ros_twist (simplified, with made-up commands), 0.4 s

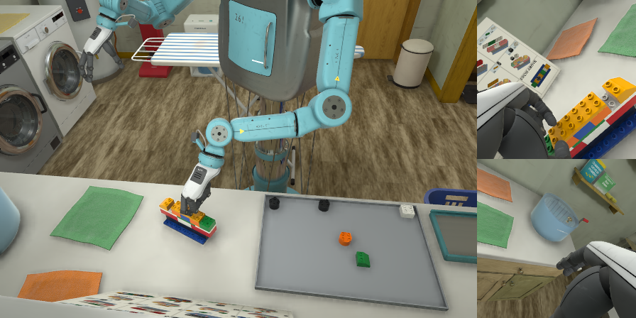R 477 -309 282, 0 0 -100, 100 0 0, 96, tips 15 -12 123, 21 106 124, 4 106 125. L 533 214 88, 1 -1 -100, -97 -26 -1, 14, tips 17 -26 106, 17 -67 108, 7 -43 68. Base. Camera 823 729 794, -48 -56 -68, -73 68 -5

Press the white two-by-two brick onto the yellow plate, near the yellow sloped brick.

right_twist: {linear: {x: 0.000, y: 0.000, z: 0.000}, angular: {x: 0.00, y: 0.00, z: 0.00}}
right_gripper: {position: 0.096}
right_thumb: {thumb_x: 0.000, thumb_y: 0.000, thumb_z: 0.000}
right_index: {index_x: 0.000, index_y: 0.000, index_z: 0.000}
right_middle: {middle_x: 0.000, middle_y: 0.000, middle_z: 0.000}
left_twist: {linear: {x: -0.173, y: 0.149, z: 0.001}, angular: {x: 0.00, y: 0.01, z: 0.13}}
left_gripper: {position: 0.015}
left_thumb: {thumb_x: 0.000, thumb_y: 0.000, thumb_z: 0.000}
left_index: {index_x: 0.000, index_y: 0.000, index_z: 0.000}
left_middle: {middle_x: -0.001, middle_y: -0.001, middle_z: 0.007}
cmd_vel: {linear: {x: 0.000, y: 0.000}, angular: {z: 0.000}}
